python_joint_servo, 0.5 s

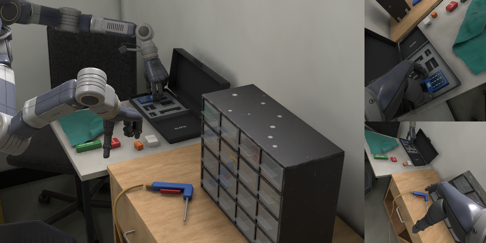R joints 78 72 -40 65 85 -111 -64, 407 -523 225, 0 0 -100, 67 74 0, 96, tips 15 -12 123, 23 106 124, 6 106 125, -10 40 66, -22 39 60. L joints 34 68 -82 53 94 -67 -62, 588 180 10, -3 12 -99, -27 95 13, 45, tips 15 -16 125, 24 -75 125, 6 -75 126, -10 -43 56, -22 -42 51. Torso joints 553. Base. Camera 314 -1838 996, 17 86 -48, 98 -19 0
right.servo_j([1.355, 1.251, -0.694, 1.129, 1.486, -1.932, -1.125])
right.gripper.move(0.096)
right.move_thumb(0.015, -0.012, 0.123)
right.move_index(0.023, 0.106, 0.124)
right.move_middle(0.006, 0.106, 0.125)
right.move_ring(-0.010, 0.040, 0.066)
right.move_little(-0.022, 0.039, 0.060)
left.servo_j([0.594, 1.188, -1.426, 0.928, 1.635, -1.173, -1.088])
left.gripper.move(0.045)
left.move_thumb(0.015, -0.016, 0.125)
left.move_index(0.024, -0.075, 0.125)
left.move_middle(0.006, -0.075, 0.126)
left.move_ring(-0.010, -0.043, 0.056)
left.move_little(-0.022, -0.042, 0.051)
torso.move(0.553)
base.move(0.000, 0.000, 0.000)

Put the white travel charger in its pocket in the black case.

right.move_middle(0.005, 0.106, 0.125)
right.move_little(-0.021, 0.039, 0.060)
left.servo_j([0.595, 1.191, -1.425, 0.929, 1.635, -1.176, -1.086])
left.gripper.move(0.052)
left.move_thumb(0.015, -0.013, 0.125)
left.move_index(0.024, -0.079, 0.125)
left.move_middle(0.006, -0.080, 0.126)
left.move_ring(-0.010, -0.042, 0.062)
left.move_little(-0.022, -0.039, 0.057)
